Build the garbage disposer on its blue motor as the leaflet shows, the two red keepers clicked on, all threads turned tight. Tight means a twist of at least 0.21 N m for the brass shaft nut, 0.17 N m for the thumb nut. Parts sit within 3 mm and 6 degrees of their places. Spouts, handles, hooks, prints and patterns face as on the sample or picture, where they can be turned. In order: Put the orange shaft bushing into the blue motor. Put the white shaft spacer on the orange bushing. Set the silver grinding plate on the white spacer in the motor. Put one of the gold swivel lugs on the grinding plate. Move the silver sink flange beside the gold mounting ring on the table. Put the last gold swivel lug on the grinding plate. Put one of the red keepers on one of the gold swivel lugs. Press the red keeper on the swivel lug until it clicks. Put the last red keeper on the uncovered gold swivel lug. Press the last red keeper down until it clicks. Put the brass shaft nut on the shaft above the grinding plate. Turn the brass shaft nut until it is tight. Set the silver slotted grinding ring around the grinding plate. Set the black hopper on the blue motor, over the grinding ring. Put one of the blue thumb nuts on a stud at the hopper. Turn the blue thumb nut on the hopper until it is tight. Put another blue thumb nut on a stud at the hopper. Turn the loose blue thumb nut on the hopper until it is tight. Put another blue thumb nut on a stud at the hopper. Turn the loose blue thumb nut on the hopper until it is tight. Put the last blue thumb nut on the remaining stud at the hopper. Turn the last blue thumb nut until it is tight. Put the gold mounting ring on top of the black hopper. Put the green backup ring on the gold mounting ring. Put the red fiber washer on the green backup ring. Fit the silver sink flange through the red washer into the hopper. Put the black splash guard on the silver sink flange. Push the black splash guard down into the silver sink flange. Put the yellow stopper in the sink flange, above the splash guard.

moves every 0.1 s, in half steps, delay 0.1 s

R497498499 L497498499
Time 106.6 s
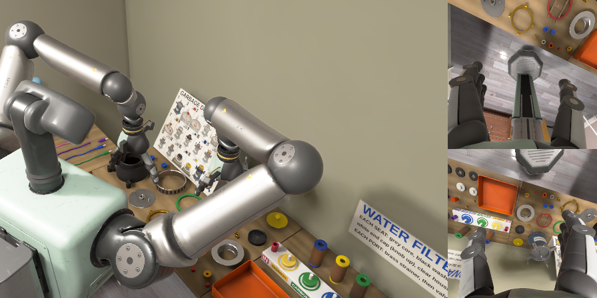C537 R516713470500600499415501552126t500425645i523574647m500574647r477574647e540626400 L449719502500600500585500448126t500576645i523426647m500426647r477426647e379626520

R497494499 L497494499
R497482499e499484503 L498484497e503486501
R498468497e500468504 L498468497e503470501
R498454497e499458503 L498454497e501458502
R496446498e497454502 L496446498e499454498
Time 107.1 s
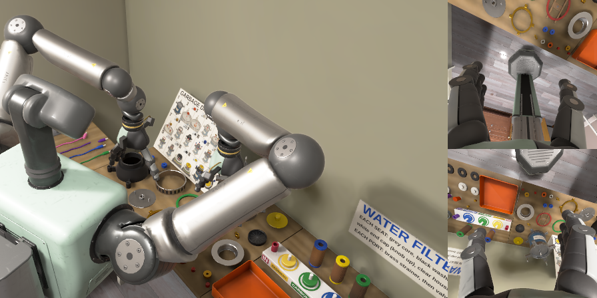C537 R516708470500600499415501552126t500425645i523574647m500574647r477574647e540622400 L449714502500600500585500448126t500576645i523426647m500426647r477426647e379623519

R497450499e498456504 L497450499e499456498
R497458499e500460504 L497458499e503462501
R499458498e500460504 L497460499e503462501
R499456498e499458503 L500458500e503460501
R496458498e499458503 L499458498e503460501
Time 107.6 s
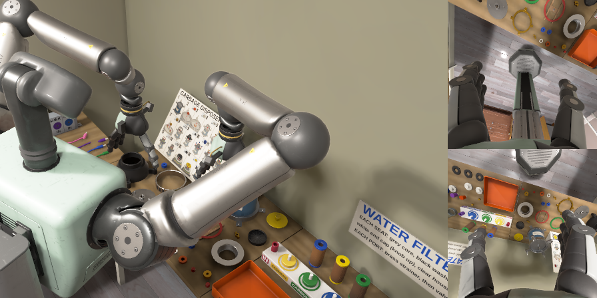C537 R516695470500600499415501552126t500425645i523574647m500574647r477574647e540611400 L449702502500600500585500448126t500576645i523426647m500426647r477426647e378611519

R496460498e500460504 L498460497e503462501
R496460498e500460504 L496460498e501462502
R497468499e503464508 L497468499e505464504
R497482499e504476507 L497482499e505476504
hold
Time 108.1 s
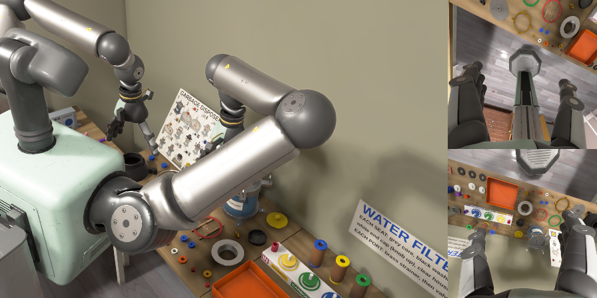C537 R516686470500600500415501552126t500425645i523574647m500574647r477574647e540600400 L449692502500600500585500448126t500576645i523426647m500426647r477426647e379600519

hold
hold
hold
hold
B502502500
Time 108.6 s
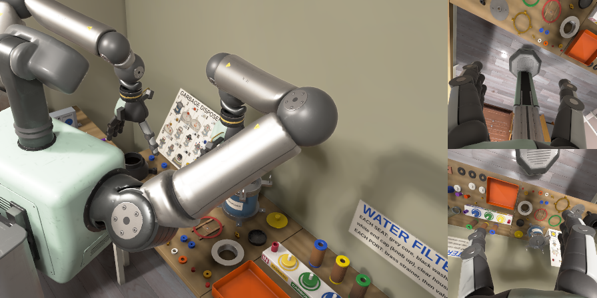C537 R516686470500600499415501552126t500425645i523574647m500574647r477574647e540599400 L449692502500600500585500448126t500576645i523426647m500426647r477426647e379599520

B506507500
R498498501 B513514500
B520521500
B526528500
B531534501
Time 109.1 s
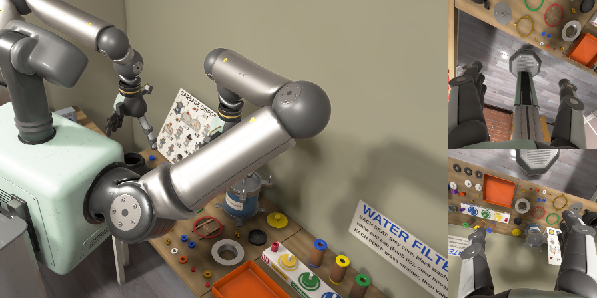C537 R514686478500600500415500552126t500425645i523574647m500574647r477574647e538599408 L447692510500600500585500448126t500576645i523426647m500426647r477426647e377599527

B535540501
B540544501
B542547500
B545549500
B546551500
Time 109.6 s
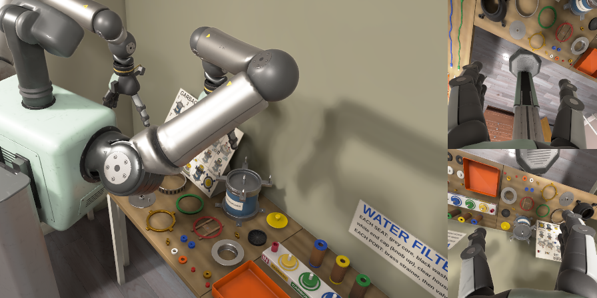C537 R505686508500600500414501552126t500425645i523574647m500574647r477574647e530599436 L438692540500600500585500448126t500576645i523426647m500426647r477426647e368599555

B546550501
B546550501
B544549501
B542547501
B539543500
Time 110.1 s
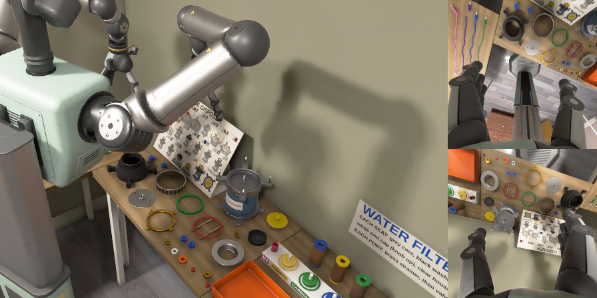C537 R494686544500600499414501551126t500425645i523574647m500574647r477574647e519599471 L427692576500600500586500448126t500576645i523426647m500426647r477426647e357599590

B536538500
B531533500
B524527501
B519521501
B512514500
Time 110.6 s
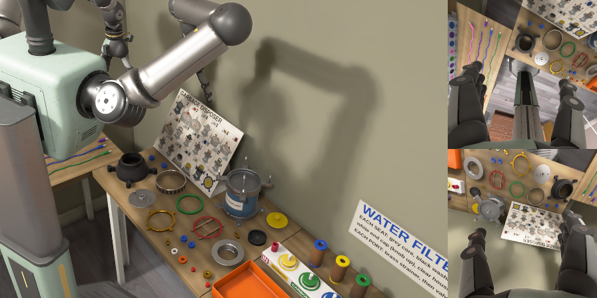C537 R486686570501600499414501551126t500425645i523574647m500574647r477574647e511599500 L419692602501600499586499448126t500576645i523426647m500426647r477426647e349599618

B506507500
hold
hold
hold
hold
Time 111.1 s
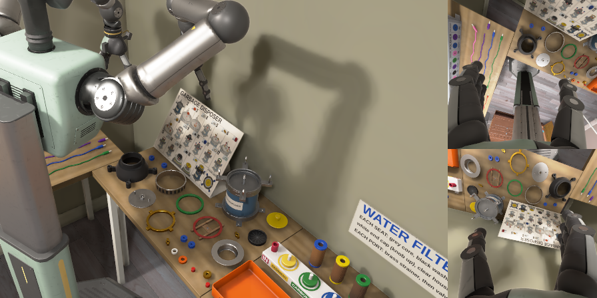C537 R486685571500600500414501551126t500425645i523574647m500574647r477574647e510599502 L418692602500600500586500448126t500576645i523426647m500426647r477426647e348599620

hold
hold
hold
hold
hold
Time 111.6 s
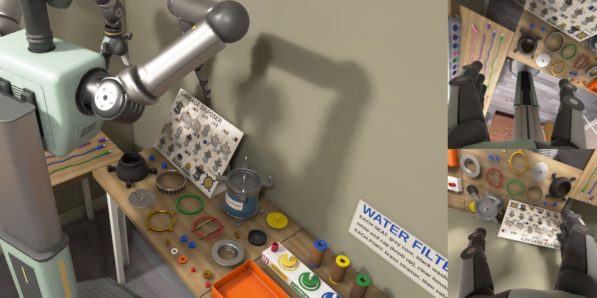C537 R486686572500600499414501551126t500425645i523574647m500574647r477574647e510599502 L418692603500600500586500448126t500576645i523426647m500426647r477426647e348599620

L491498508
L480498525
L466496543
L454494558e450494496
L447492570e443488489
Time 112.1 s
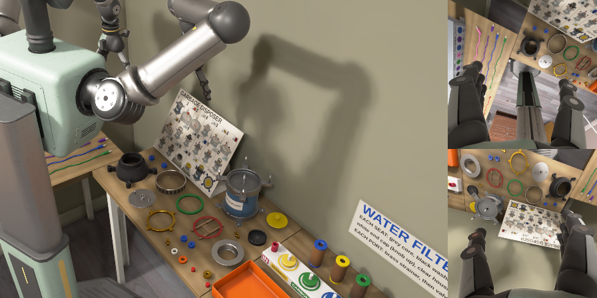C537 R486686571500600499414501551126t500425645i523574647m500574647r477574647e510599502 L413691611500600500586500448126t500576645i523426647m500426647r477426647e340599621

L445492574e444496494
L443492575e448508500
L443492575e452510503
L447492570500500500500e460510500
L456494561e468508499
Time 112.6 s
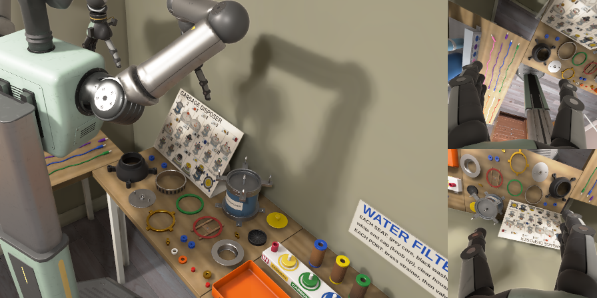C537 R486685571500600499414501551126t500425645i523574647m500574647r477574647e510599502 L399690630500600500586499448126t500576645i523426647m500426647r477426647e327600620

L465496546
L477496527
L490496511
hold
hold
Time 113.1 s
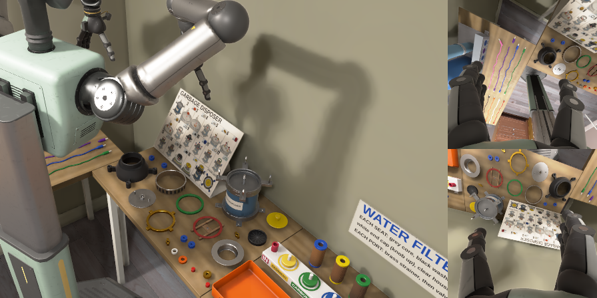C537 R486686571500600499414501551126t500425645i523574647m500574647r477574647e510599502 L393689639500600499586499448126t500576645i523426647m500426647r477426647e322601619

L498500497
hold
R499500498
R502502496500498500500
R508504495499496498500
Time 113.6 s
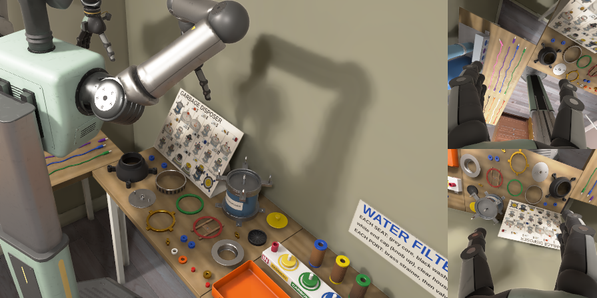C537 R486686571500600499414501551126t500425645i523574647m500574647r477574647e510599502 L393689639500600500586500448126t500576645i523426647m500426647r477426647e322601619

R515506490501492497500e497494495
R520508487501490497500e495492489
R524510485501488497500e497492488
R528514484501486497500e497494488
R533514481501486497500e495492484
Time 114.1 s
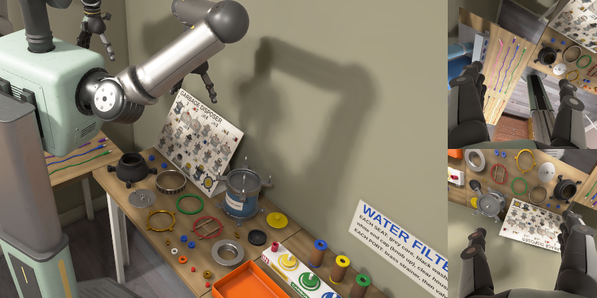C537 R491688569502600499410502543126t500425645i523574647m500574647r477574647e509598499 L393689639500600500586500448126t500576645i523426647m500426647r477426647e322601619

R540518477500484496500e494492480
R542518473500480496500e493492478
R543520467500478496500e494492475
R545522464501478497500e494492473
R548524460501476497500e494492468
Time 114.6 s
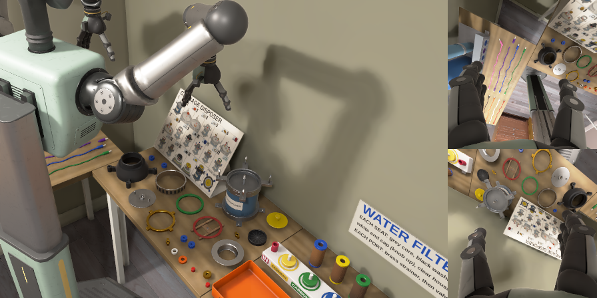C537 R503694562505600500404505527126t500425645i523574647m500574647r477574647e508596493 L393689639500600500586500448126t500576645i523426647m500426647r477426647e322601619

R549526454501476497500e493494467
R548528450501474497500e492494465 L499498498
R546528446501474497500e491494463
R544528443501472497500e491496460
R542530440503472498500e492498458
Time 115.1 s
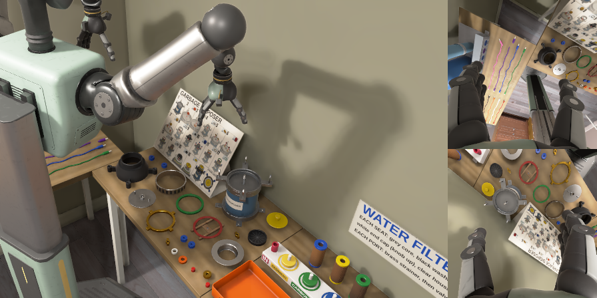C537 R516702549507600502400507503126t500425645i523574647m500574647r477574647e506594482 L393689639500600500586500448126t500576645i523426647m500426647r477426647e322601619

R537532436503474498500e492500458
R534534431503476498500e489502457
R532536427502478499500e489504457
R527538423502480499500e491506456
R520538420502484499500e491508456
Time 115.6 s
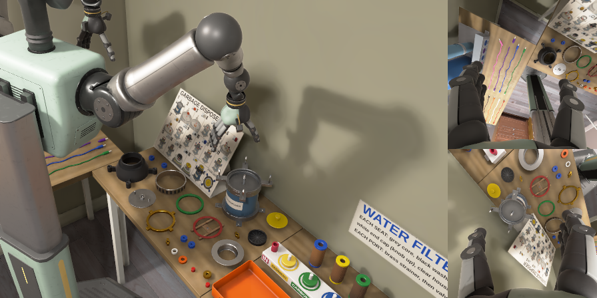C537 R526711531506600506402507480126t500425645i523574647m500574647r477574647e503595469 L393689639500600500586500448126t500576645i523426647m500426647r477426647e322601619

R515540419501486497500e491510456
R510540420501488497500e489512457
R503542420502488499500
R497542421502490499500
R491542423502494499500e490518459
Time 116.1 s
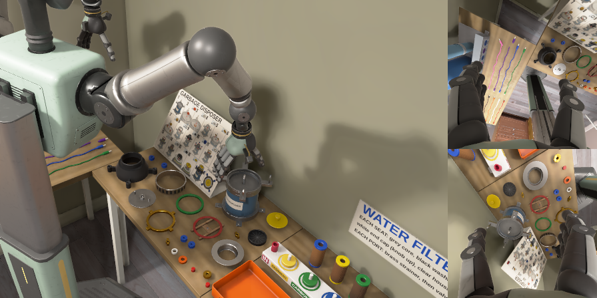C537 R529724508506599509406509467126t500425645i523574647m500574647r477574647e499598454 L393689639500600500586500448126t500576645i523426647m500426647r477426647e322601619

R486542423499496498500e490520459
R482542424497498499500e491520463
R476542425497500502500e490520466
R472540427497502502500e491520468
R470538431496504500500e490520470
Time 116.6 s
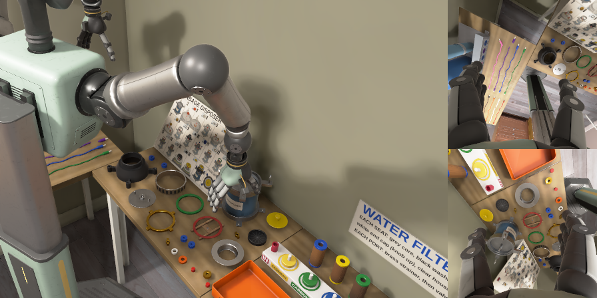C537 R525735490505600508406508465126t500425645i523574647m500574647r477574647e497602445 L393689639500600500586500448126t500576645i523426647m500426647r477426647e322601620

R468536435494504502500e492518472
R465534439495504503500e491518475
R464530445495504503500e492518477
R464526452495504503500e491516479
R466524458495504503500e494516483
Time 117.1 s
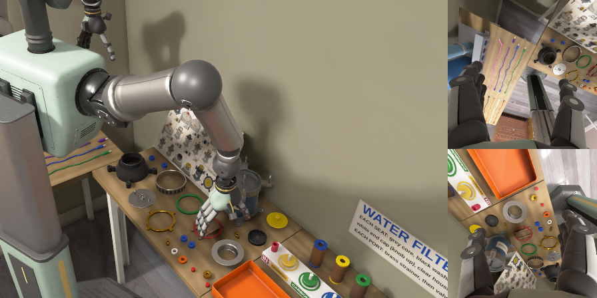C537 R516744474503600503405504468126t500425645i523574647m500574647r477574647e493607437 L393689639500600500586500448126t500576645i523426647m500426647r477426647e322601620

R467522464497504502500e495514484
R471518469497502502500e496512486
R475514476498502504500e498510489
R478510481e497508492
R484506486e497506495
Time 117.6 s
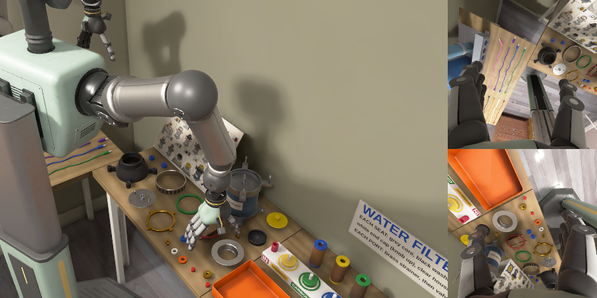C537 R509750465500600501404501471126t500425645i523574647m500574647r477574647e492611433 L393689639500600500586500448126t500576645i523426647m500426647r477426647e322601620

R486504490498500501500e498504497
hold
hold
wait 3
R496498498
hold
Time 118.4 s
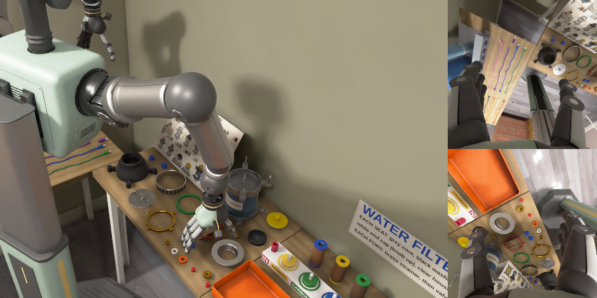C537 R507750464500600500404500471126t500425645i523574647m500574647r477574647e491611432 L393689639500600500586500448126t500576645i523426647m500426647r477426647e322601620

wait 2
R497498499i500502499r500502499
Ri500510496r500510496
Ri500517491r500517491
Ri500516492r500516492
Ri500516490r500516490
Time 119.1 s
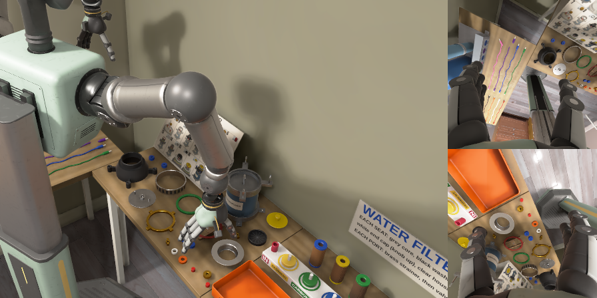C537 R507750464500600500404500471126t500425645i523585642m500574647r477585642e491611432 L393689639500600500586500448126t500576645i523426647m500426647r477426647e322601620

Ri500513491r500513491
hold
Ri500505496r500505496
Ri500504496r500504496
R494500506t500504500i500503497m500497500r500503497
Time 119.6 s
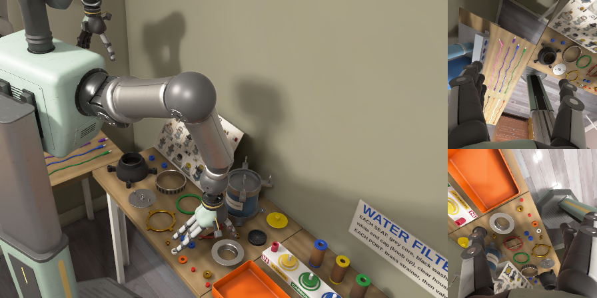C537 R507750464500600500404500471126t500424645i523600631m500574647r477600631e491611432 L393689639500600500586500448126t500576645i523426647m500426647r477426647e322601620

R490506518500498500500t500507500m500493500
R483518537500496500500t500510500m500490500
R475532557500494500500t500510500m500490500
R465546568500494500500t500509500m500490500
R456556571500492500500t500508500m500490500
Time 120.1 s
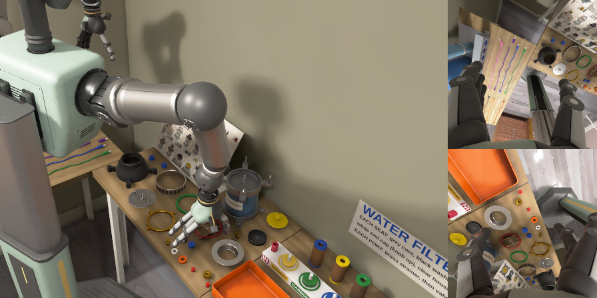C537 R503756473500600500405500468109t500435645i523603629m500562647r477603629e497617434 L393689639500600500586500448126t500576645i523426647m500426647r477426647e322601620

R448564560499492498500t500506499m500489499
R443570537501492497500t500506499m500489499
R446574520502494499500t500506499m500489499
R458578515t500508500m500489495
R469574515t500508500m500489490
